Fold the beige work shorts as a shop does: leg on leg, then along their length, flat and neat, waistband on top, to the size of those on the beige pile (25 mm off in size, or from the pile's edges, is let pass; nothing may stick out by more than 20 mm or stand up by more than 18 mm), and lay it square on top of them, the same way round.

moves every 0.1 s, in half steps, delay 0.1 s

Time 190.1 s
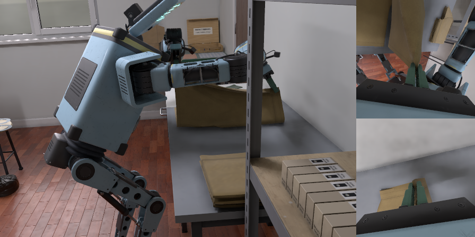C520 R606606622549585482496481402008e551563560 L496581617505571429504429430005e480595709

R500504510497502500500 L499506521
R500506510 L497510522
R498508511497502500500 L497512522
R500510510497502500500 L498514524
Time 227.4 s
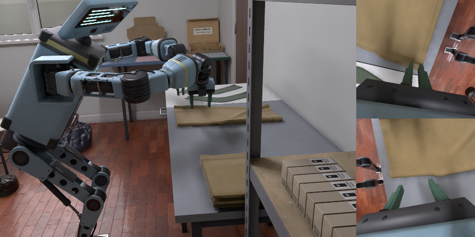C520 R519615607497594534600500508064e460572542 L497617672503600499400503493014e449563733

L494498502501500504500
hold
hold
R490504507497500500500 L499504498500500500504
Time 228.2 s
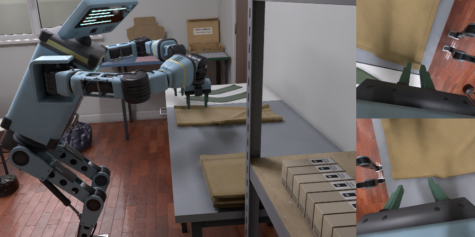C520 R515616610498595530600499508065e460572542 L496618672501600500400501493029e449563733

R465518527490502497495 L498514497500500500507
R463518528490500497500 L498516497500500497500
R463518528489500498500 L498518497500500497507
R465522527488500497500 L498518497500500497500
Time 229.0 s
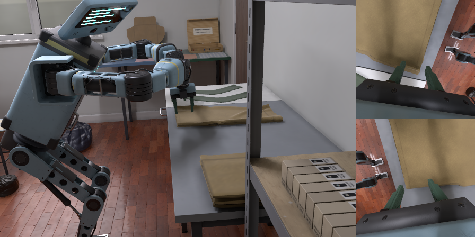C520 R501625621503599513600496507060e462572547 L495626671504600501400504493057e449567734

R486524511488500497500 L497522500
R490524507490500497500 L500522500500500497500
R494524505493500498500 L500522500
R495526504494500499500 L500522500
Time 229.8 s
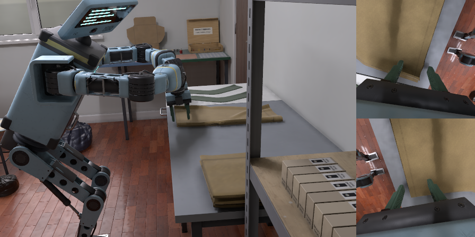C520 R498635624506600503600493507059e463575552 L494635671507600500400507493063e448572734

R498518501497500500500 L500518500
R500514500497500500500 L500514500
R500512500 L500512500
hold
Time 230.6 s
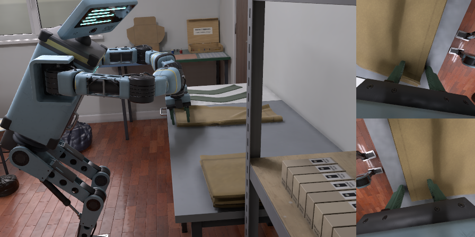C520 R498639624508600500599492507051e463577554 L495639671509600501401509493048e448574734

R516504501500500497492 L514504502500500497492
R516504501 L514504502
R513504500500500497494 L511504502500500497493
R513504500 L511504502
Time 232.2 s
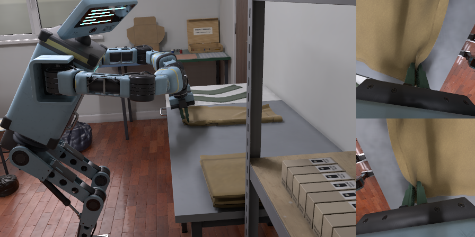C520 R503639625514599502599486507007e464576555 L500639671514599501401514493007e449574733

hold
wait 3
R500500497500500503500 L500498503
R500492497498500504500 L500488503501500502500
R500482497498500504500 L500480503501500504500
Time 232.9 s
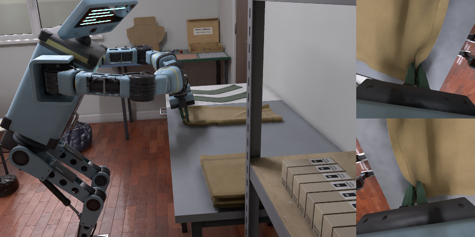C520 R503638625514599501599486507007e464576555 L500638671514599501401514493007e449574733

R496472498499500506500 L498472504
R496468498 L497468502501500504500
R496466498498500504500 L496466501499500506500e502476499
R493466498499500506500 L493466500499498506500
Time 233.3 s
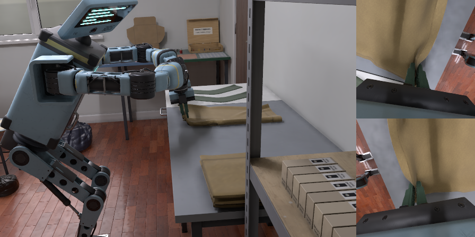C520 R503632625511599501599489507007e464573555 L500632671511599501401511494006e449572733

R490466497499500506500 L491464502501498504500
R490468497498500504500 L488468501501500504500
R489472498498500504500 L488472501501500504500
R489478498 L490476503501500504500
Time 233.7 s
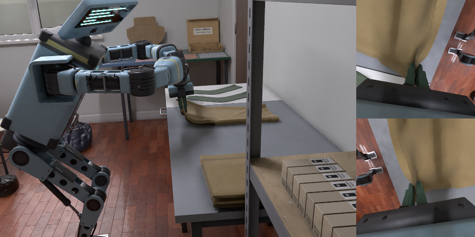C520 R501625625507600501599493507007e464570555 L498625671508600500401508493006e449567733

R490482497500502503500e500484500 L491480502501500504500
hold
L498496501
hold
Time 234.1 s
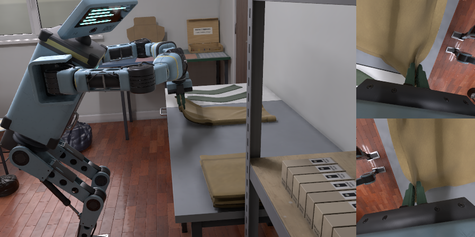C520 R499622625506600500600494507007e464568555 L496622671506600500400506493006e449566733

hold
R493496498500500503500 L493496500501500502500
R488492497 L486492501501500504500
R482490496498500504500 L480490500501500504500
R476488495498500507500 L477488500501500504500
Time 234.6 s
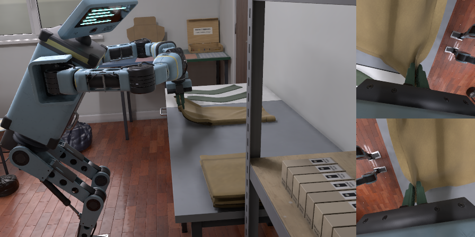C520 R498621625504600501600496507007e464568554 L495621671504600500400504493006e449565734

R474488495498500507500 L474486499500500507500
R472486496499500506500 L472486499500500507500
R469486496499500508500 L469486499500500507500
R468484494499500508500 L467484500500498510500
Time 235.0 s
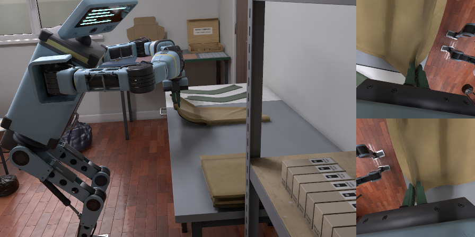C520 R493619624500600500600500507006e464567553 L489619670500600500400500494006e448564735

R465484494499500508500 L464484499500500510500
R462484493497500510500 L462484499500500510500
R461486495498500511500 L460484497500500510500e496488505
R460486493498500511500 L459484499501500512500
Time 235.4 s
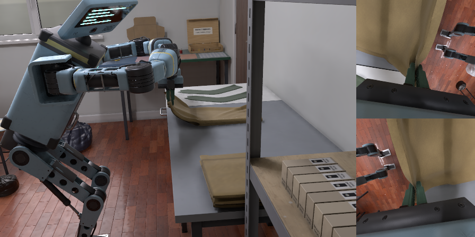C520 R486616624494600500600506507006e463566552 L483616670494600499400494493006e447564737

R458484494498500511500e498490494 L459484499501500512500
R458484494498500511500e498490494 L459484499500500510490
R458486494497500510500e498494494 L459484499500500510500
R457486493497500510500e498498494 L456484498501500512500
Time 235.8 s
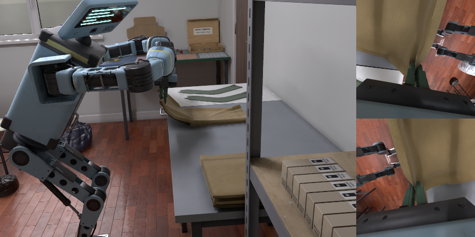C520 R477612623486599499599514507006e463565550 L473612669486599498401486493006e446562738

R457486493498500511500e498498494 L456486498501500512500
R458488494498500511500e498496494 L458488497500500510500
R460488493497500510500 L459488499502500509500
R460488493497500510500 L459488499502500509500
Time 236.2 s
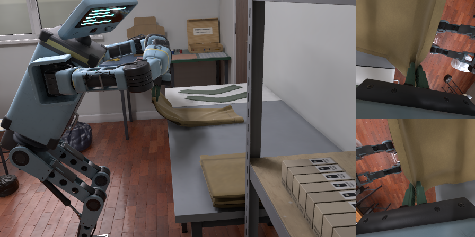C520 R468609622479598499597521507006e462564548 L464609668479598498402479493006e445561739

R461490495500500510500 L462488499500500510500
R464490495500500510500 L463490501500500510500
R465492494497500510500 L464492499500500510500
R468492494496500508500 L467492500502500509500
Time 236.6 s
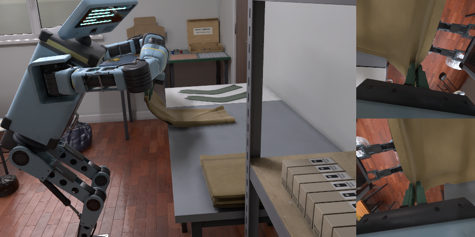C520 R460607621473596499596527507006e462564547 L456607667473596497404473493006e445561740

R471494495498500507500 L470492500502502509500
R474494495499500506500 L473494501e498494501
R476494495499500506500 L476496501502500506500e498494501
R479496496499500506500 L480496500502500506500e498494504
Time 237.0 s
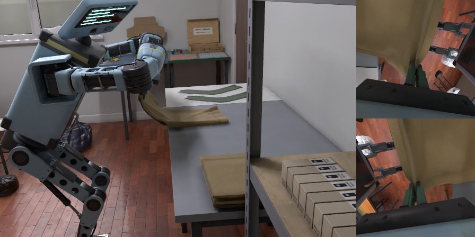C520 R454605621468595498595532506006e461564546 L450605667468595497405468494005e444561741

R488498497
hold
hold
L497500502
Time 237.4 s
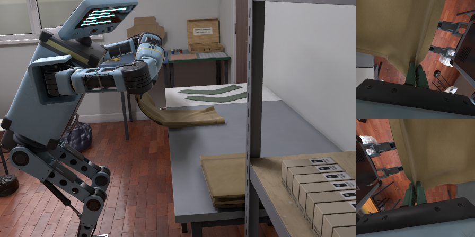C520 R451605620466594499594534506006e461564546 L448605666466594497406466493005e444560741

hold
hold
R493498498 L494498502
R488496497498498501500e499492498 L488496501
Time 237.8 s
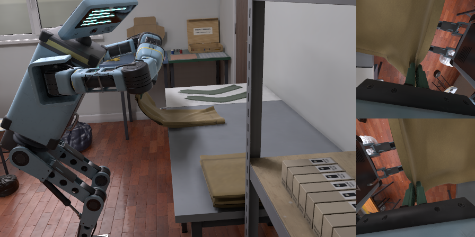C520 R451605620466594499594534506006e461564546 L448605666466594497406466493005e444560741

R486494498e499490498 L487494502501500502500
R486494498497500502500 L487492502
R488494497498500504500 L487492502500500503500
R489494498 L487492502
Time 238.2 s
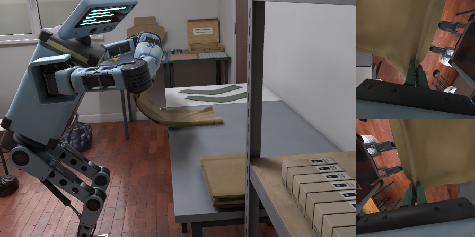C520 R448603620465594498594535506006e461563546 L445604666466594497406466493005e444559742

R490492497 L490492503502502503500
R492492499500500503500 L492492503502502503500
R494492499498500504500 L495492504501500504500
R498494501 L496494505
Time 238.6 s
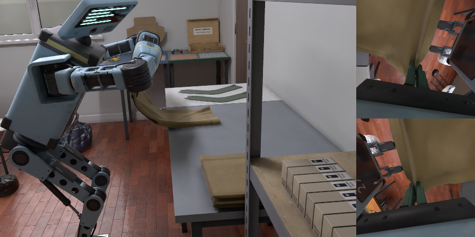C520 R446602620464593498593536507006e461563546 L443602666464593497407464494005e444559742

R506492501 L504494505
R511492502498498501500 L509492506
R522492503 L520492507501498502500
R534492505500496500500 L530492510
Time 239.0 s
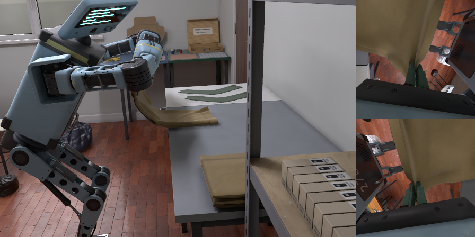C520 R447600621463593497593537507006e461562547 L444600667463593497407463493005e443558742

R542494506 L537494509503498500500
R548494507 L544494509503498500500
R550496507497498500500e505490519 L547496509
R550498507497496500500e502478516 L544498509502498499500
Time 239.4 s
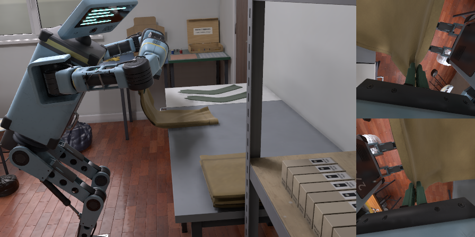C520 R456599622462593497592538508006e462562550 L452599668463593496408462491005e444558741

R548500507e501474514 L543500510502498499500
R548504507500498500500e502486516 L543504510
R548508507e505498524 L543508510500498500500
R550510507499498498500e505502524 L544510509
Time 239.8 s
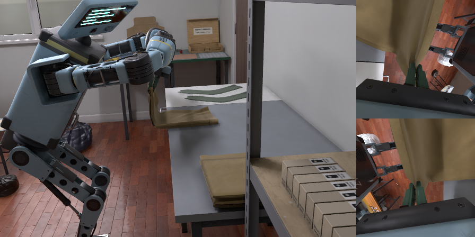C520 R466599624462592496592538510006e463558554 L461599670463593496408463490005e445559739

R550512507499496498500e505492526 L544512509503498500500
R548516507e501486524 L544514509
R546516505e503490523 L543514507502498499500
R545516506 L540516507
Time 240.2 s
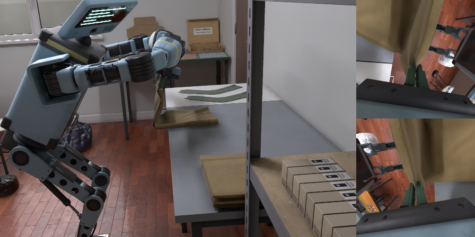C520 R476601625462592495592538512006e464557559 L471601671463593495408462489005e447560736

R542522506499498498500 L539522508
R539528505 L539528508
R539532505 L538532507
R538534504 L536532508
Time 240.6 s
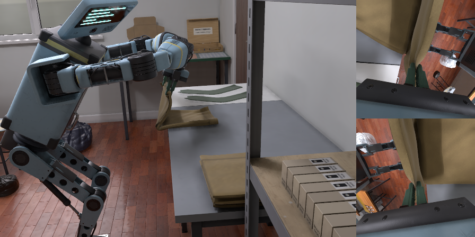C520 R485605627462592495592538512006e465559564 L479606672463593495408463488005e449563733

R535534503 L533534507
R531534504 L529534505
R528534504 L526532505e505510486
R525532503 L524530505e505506486
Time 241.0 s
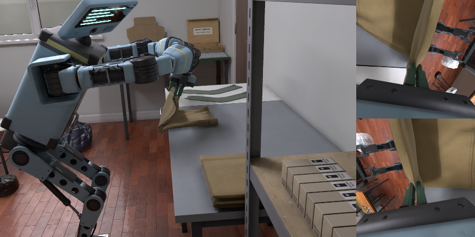C520 R492612628462592495592538512006e466563570 L486613674463593495408462488005e451566729

R522528503 L521528504
R520528503 L518528504
R518528501 L517528502
R516524501 L515526504
